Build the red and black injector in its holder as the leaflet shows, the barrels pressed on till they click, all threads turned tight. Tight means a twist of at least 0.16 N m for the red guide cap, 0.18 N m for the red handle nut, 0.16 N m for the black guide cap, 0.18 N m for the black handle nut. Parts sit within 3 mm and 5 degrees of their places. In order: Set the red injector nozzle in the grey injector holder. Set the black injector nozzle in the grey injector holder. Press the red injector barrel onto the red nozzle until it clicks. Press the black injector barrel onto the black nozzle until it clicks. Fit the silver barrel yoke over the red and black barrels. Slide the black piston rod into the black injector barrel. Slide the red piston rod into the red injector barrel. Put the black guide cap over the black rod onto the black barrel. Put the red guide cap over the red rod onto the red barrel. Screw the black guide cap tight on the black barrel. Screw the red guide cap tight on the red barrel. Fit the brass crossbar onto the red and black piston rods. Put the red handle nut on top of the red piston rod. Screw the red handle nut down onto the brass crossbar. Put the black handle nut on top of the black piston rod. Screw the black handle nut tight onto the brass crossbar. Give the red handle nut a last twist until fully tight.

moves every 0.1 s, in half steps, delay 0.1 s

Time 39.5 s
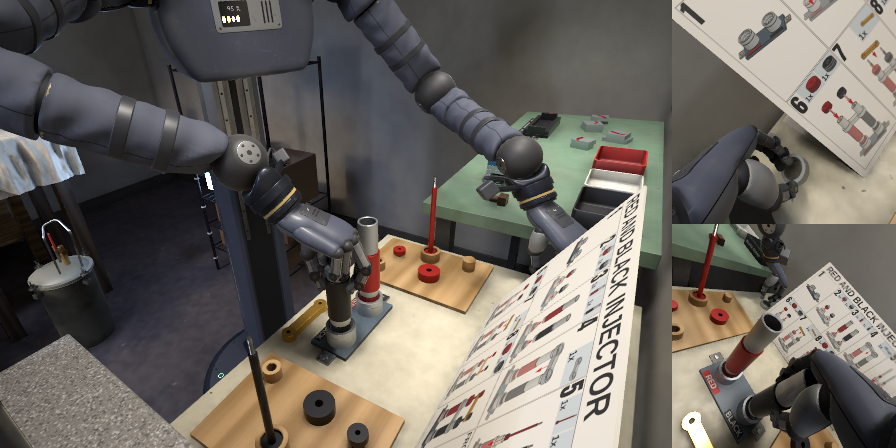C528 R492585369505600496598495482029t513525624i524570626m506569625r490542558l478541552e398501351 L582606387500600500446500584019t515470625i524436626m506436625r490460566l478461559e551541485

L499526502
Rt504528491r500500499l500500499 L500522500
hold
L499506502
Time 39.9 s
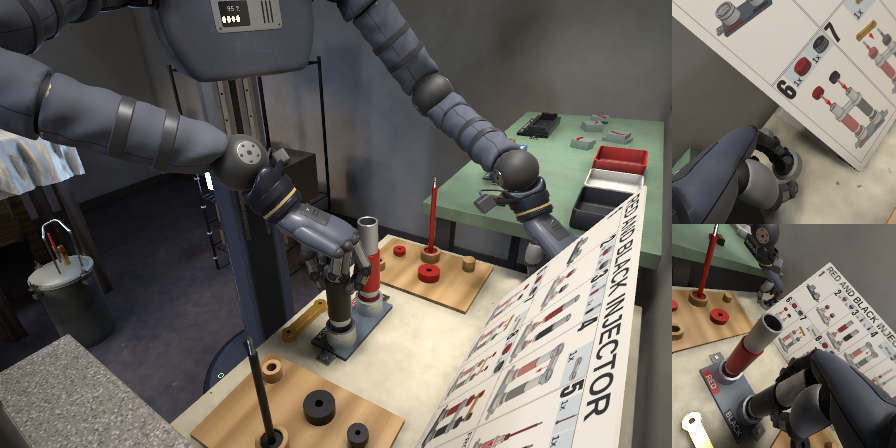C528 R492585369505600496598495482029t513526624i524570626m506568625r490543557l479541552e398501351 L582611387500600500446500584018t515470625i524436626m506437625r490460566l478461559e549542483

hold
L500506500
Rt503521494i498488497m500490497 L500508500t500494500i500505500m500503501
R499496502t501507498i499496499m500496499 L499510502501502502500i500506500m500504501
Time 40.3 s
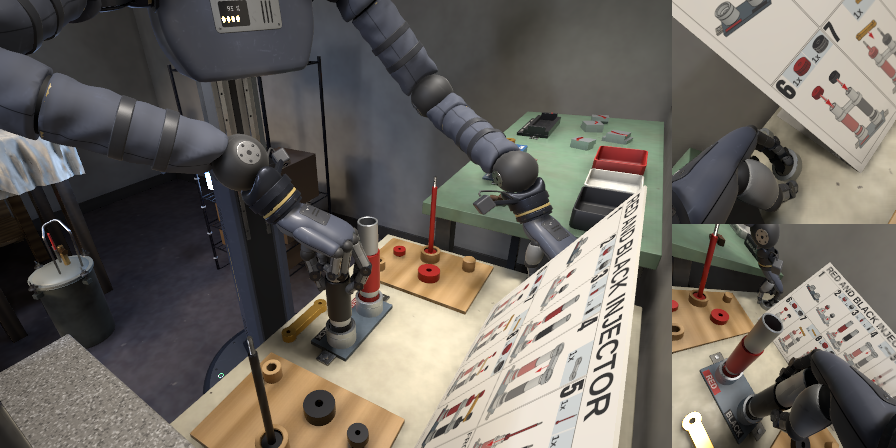C528 R491585369505600496598494482029t513526624i524570626m506568625r490543556l478541551e398501351 L582611387501600499446501584018t515470625i524436626m506438625r490460566l478461559e549542483

R500488500t500499500i500501500m500501500 L501514504503504503500t500494500i500506500m500504501
R501480498t500498500i500502500m500502500 L503510503t500496499i500503499m500501499
R500476500t500498500i500503500m500503500 Lt500489496i499505498m500503498r500500498l501500499
R502484501t500497500i500504500m500504500 Lt501482493i499508497m500506497r500500497l501500497
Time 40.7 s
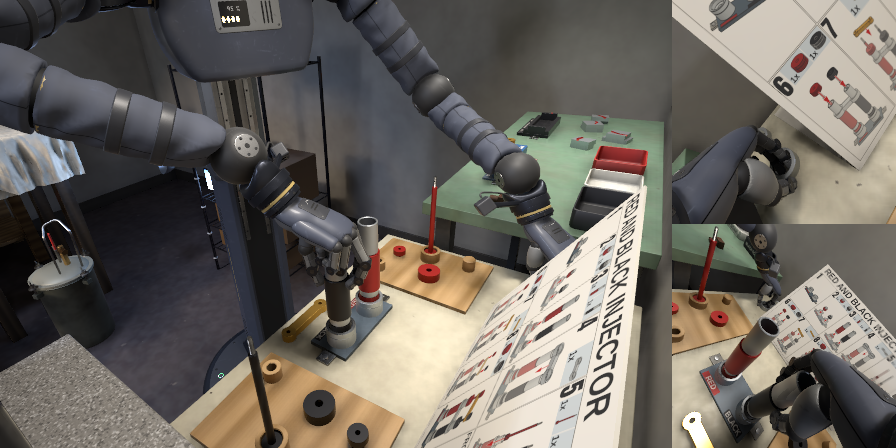C528 R491582369505600496598495482034t513523624i524572626m506570625r490543556l478541551e398499351 L582612388500600500447500585008t516465625i524442626m506443625r490460566l478461559e550542483

R502492501t501492500i500507500m500508500r500499502l500500503 L500502500t501480493i498510497m499507497r500500497
R500482500t502493500i500505500m500506500r500498507l500499503 L500482500t501482493i498510496r500500497l501500497
R500464500r500498506l501498506 L498456501m499508496r500500497
R500452500r500499503l500499504 L489436510t501488496i499507498m500505498r500500497l501499498e521484529
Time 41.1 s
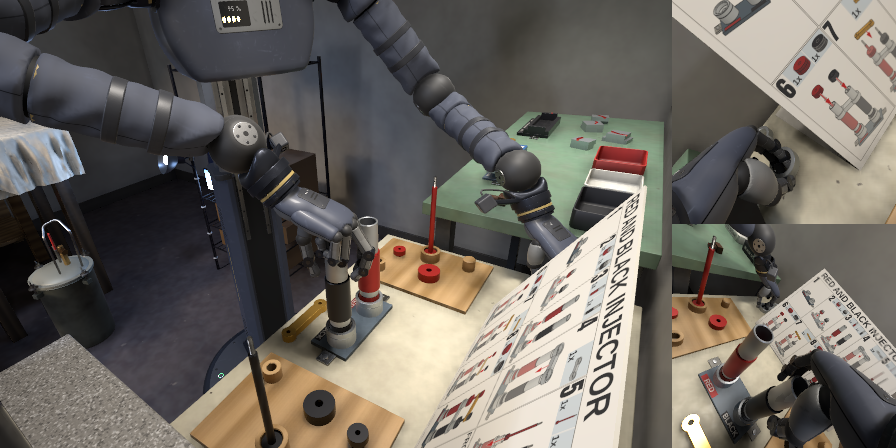C528 R491579369504600496598495482046t513517624i524578626m506577625r490541559l478541553e397497350 L582611388499600501447499585004t515462624i523443625m506443624r490460563l479461556e550542483

R498448499r500500502l500500503 L475432522500504500500r500500497l500500498
R494440490500504500500r500500502l500500502 L451452543500508500500t502487495i499508497m500507496l500500498
R490438477500512500500e481452495 L431474558500510500500t503485495i499509497m499509496r500499497l500500498
R477458448501526502500r500500502e471466499 L419484563500512500500t503483494i499510496m499510495l500499498
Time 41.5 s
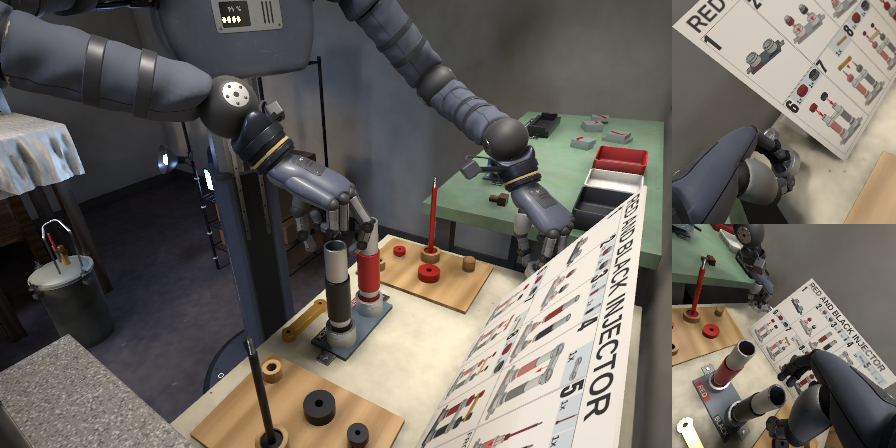C528 R491566367505600496598495479049t514515624i524579626m506578625r490541564l478540558e395489349 L575598395500600501451499587004t514462624i523443625m507442625r490460559l479461553e554539493

R465480422503538503500l500500501e462482502 L414484558500512500500
R458492410503544503500e457494505 L408484541500512500500t503484494r499499499l500499499
R459496406502544501500e467494506 L403482522500514500500l500499499
R459498406502544501500e474494505 L403484492502514501500
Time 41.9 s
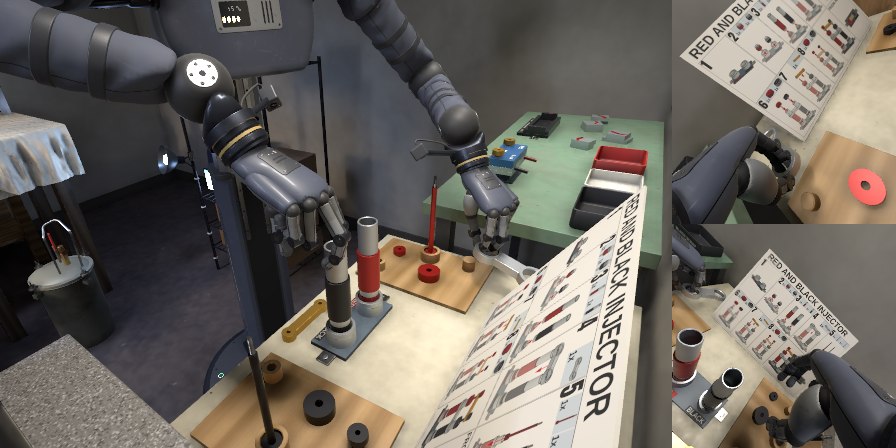C528 R483561350502600497588497452049t514515624i524579626m506578625r490541566l478540559e387484349 L555594406500600500459500591004t515462624i523443625m507442625r490459557l479459551e551538507

R459496408503544503500e474498505 L405484468501514502500r500498499l500499500
R461496413504542501500e484500504 L413484447499514502500
R466498418502540501500 L420486437500512500500
R474496437499530502500 L425496438500510500500
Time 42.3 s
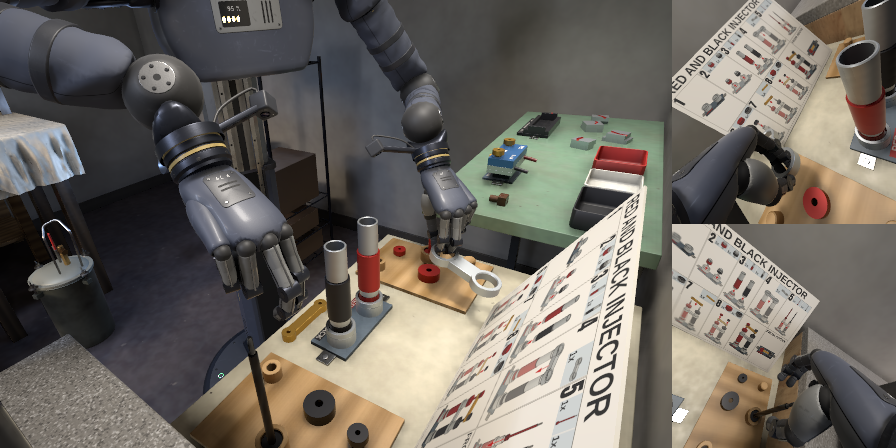C528 R475561333501600499570499429049t514515624i524579626m506578625r490541566l478540559e382483351 L537591400499600500468499595004t515462624i523443625m507443625r490457556l478458551e545543502

R482496458499520502500 L436510445500510500500
R491498481500512500500 L459534466
L483552485
L496562499
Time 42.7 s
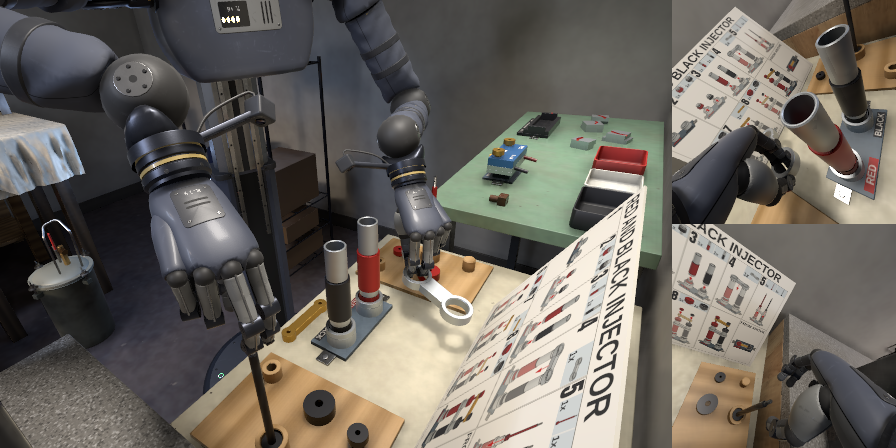C528 R470560322500600500556500417049t514515624i524579626m506578625r490541566l478540559e381483351 L523595388500600501474499597004t515462624i523443625m507443625r490457556l478458551e538550490

L499560502
R500500500 L499552502498502499500
L498542499
L500530500
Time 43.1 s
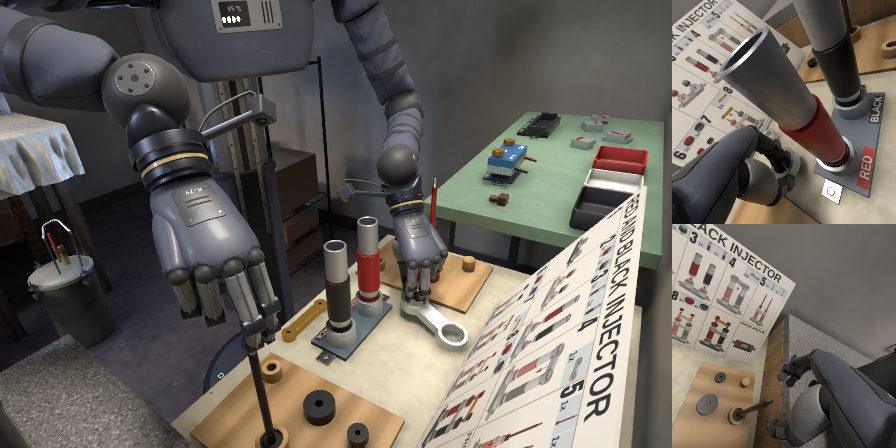C528 R471560323500600499557500418049t514515624i524579626m506578625r490541566l478540559e381483351 L523608388500600501475499597004t515462624i523443625m507443625r490457556l478458551e534551490

L499520502t502489496i499507497m499506497
L499514502
L502510501i499506498
Lm500505498
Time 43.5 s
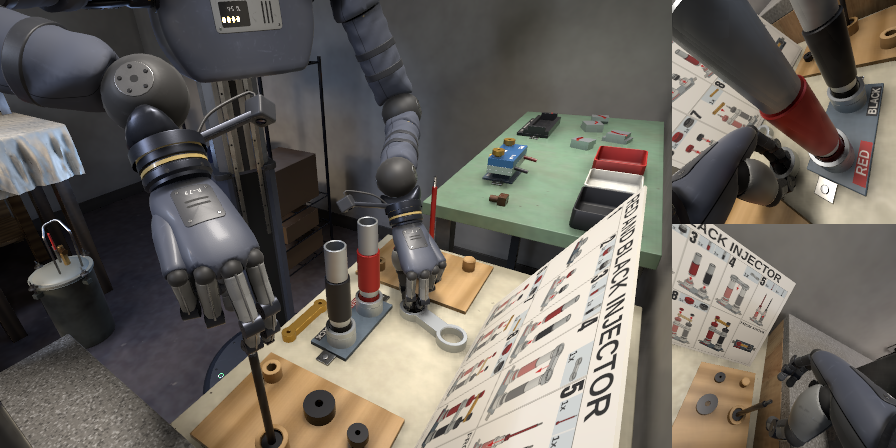C528 R470560323500600499557500418049t514515624i524579626m506578625r490541566l478540559e381483351 L523612388500600500475500597005t515463624i523444625m506444624r490457556l478458551e533552490

Lt502486495
L500502500t502487496
Lt502486495m499505498
Lt501490497i500504499m499503499
Lt500497499i500501499m500501499
L500498500t500501500i500499500m500499500
L500482500t500502500i500498500m500498500
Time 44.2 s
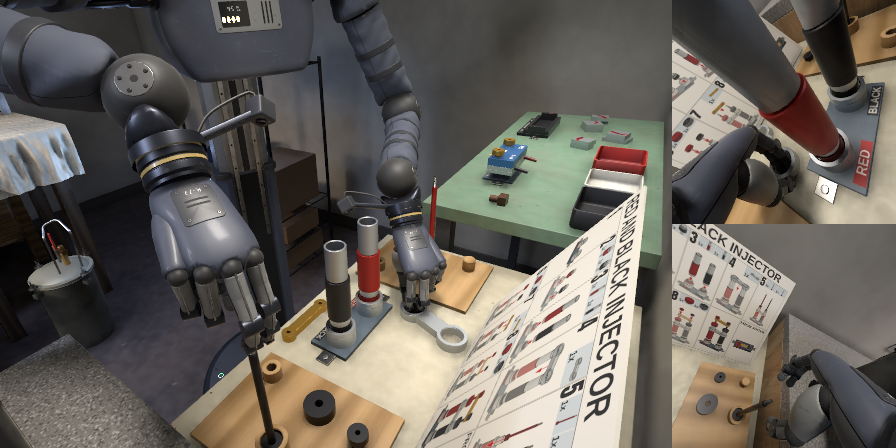C528 R470560323500600499557500418049t514515624i524579626m506578625r490541566l478540559e381483351 L523612388500600500475500597005t515463624i523443625m506443624r490457556l478458551e533552490

L501462498500502500500t500503500i500497500m500497500
L504452493501516498500t500504500i500496500m500496500e537480493
L508454488500534494500t500512500i500487500m500487500r500502503l501502502e558470485
L511470482500548492500t500514500i500486500m500486501r500503504l500501503
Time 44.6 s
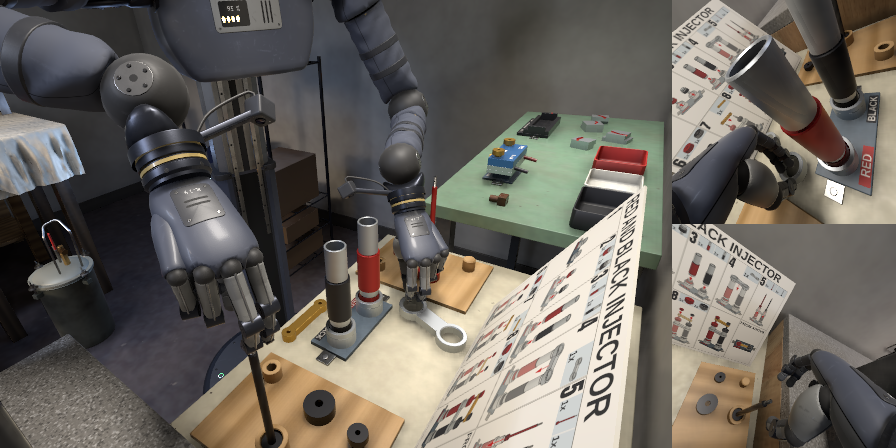C528 R470560323500600499557500418049t514515624i524579626m506578625r490541566l478540559e381483351 L523606387501600500480500598012t515467624i523440625m507440624r490457556l478458551e537550489

L513488481501556490500r500501505l500502506
L514494477499560489500r500501503
L512494478496562491500r500500502l500500503
L514494479496560491500r500500502l501500502
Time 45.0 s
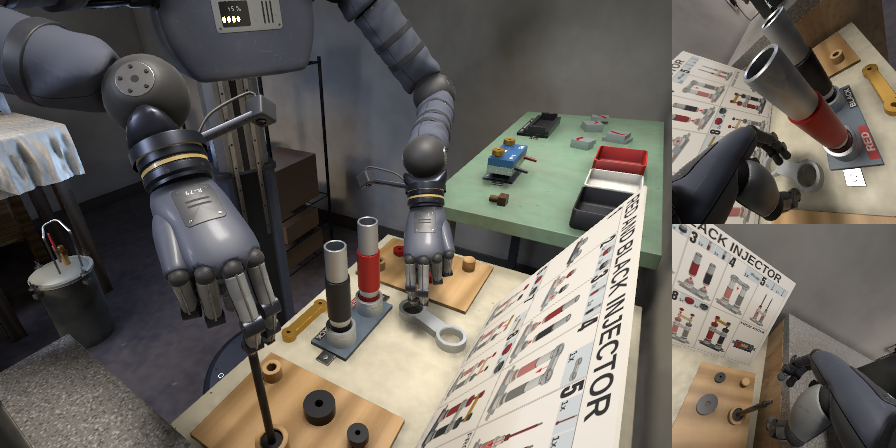C528 R471560323500600499557500418049t514515624i524579626m506578625r490541566l478540559e381483351 L526601382509600497526500596039t515480624i523426625m507426625r490460562l478461557e550542483

L514496479494560490500r500500502
L513496481494558492500r500500502
L513494483495552495500r500500502l500500501
L510496486495542495500r500500502
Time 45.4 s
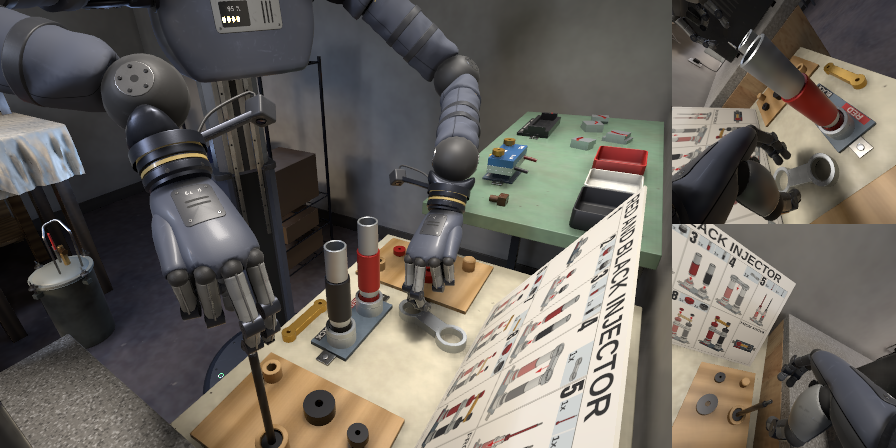C528 R471560323500600499557500418049t514515624i524579626m506578625r490541566l478540559e381483351 L529600377513598488565500576040t515481624i523426625m507426625r490460564l479461559e560532474

L505498491497528497500
L501498496499514498500r500500501
hold
hold
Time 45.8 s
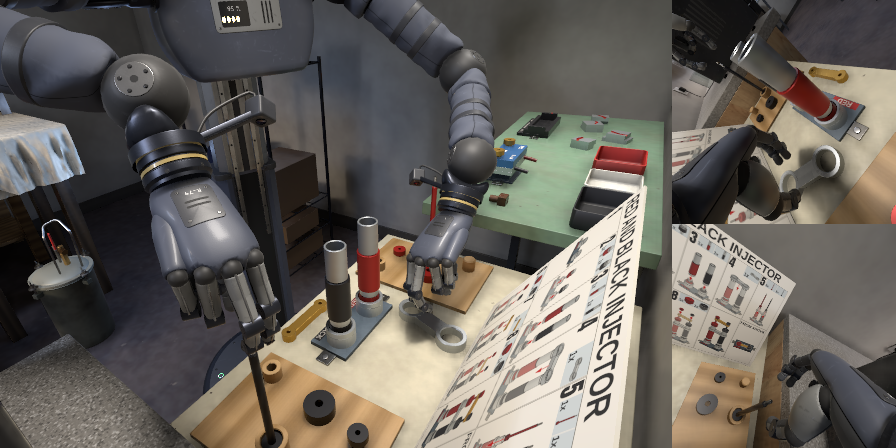C528 R470560323500600500557500418049t514515624i524579626m506578625r490541566l478540559e381483351 L530599375513598484578500563040t515481624i523426625m507426625r490460566l478461559e561529470

L498518499500506500500
L494536498500510500500
L494542498499510502500
L496540499499508502500
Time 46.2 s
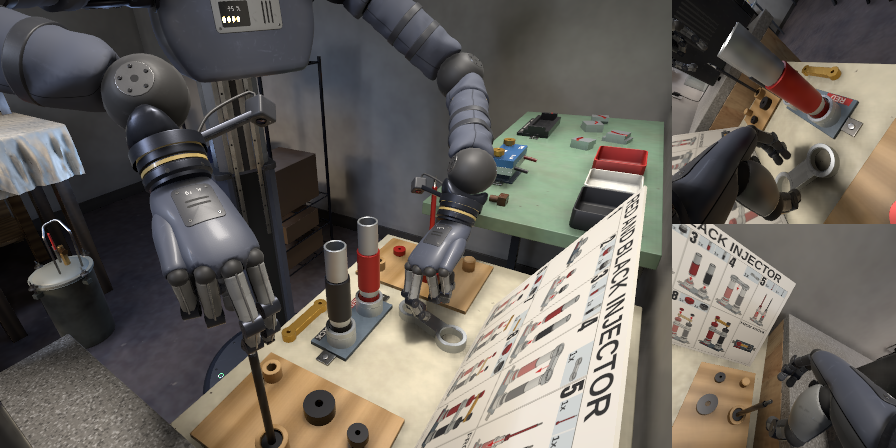C528 R471560323500600499557500418049t514515624i524579626m506578625r490541566l478540559e381483351 L530603375513598483580500560040t515481624i523426625m507426625r490460566l478461559e560530468

L498534499
L500526500
hold
L500504500
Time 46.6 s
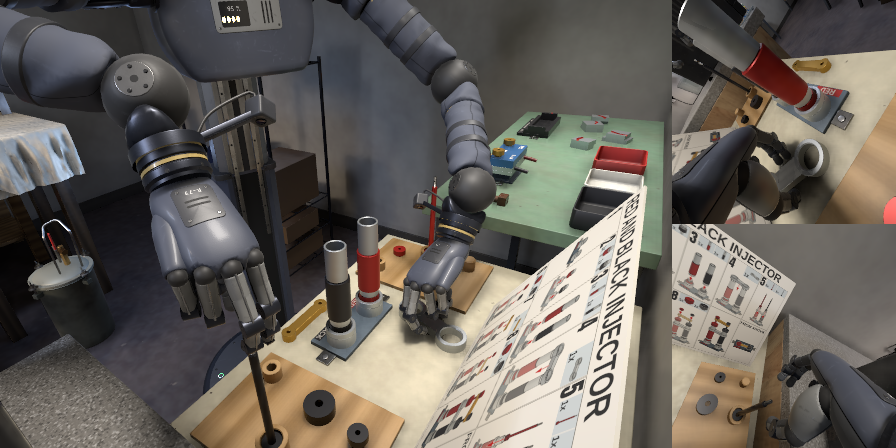C528 R470560323500600499557500418049t514515624i524579626m506578625r490541566l478540559e381483351 L529611375511598483582500557040t515481624i523426625m507426625r490460566l478461559e556533467

hold
hold
hold
Le513484491
Le521470483
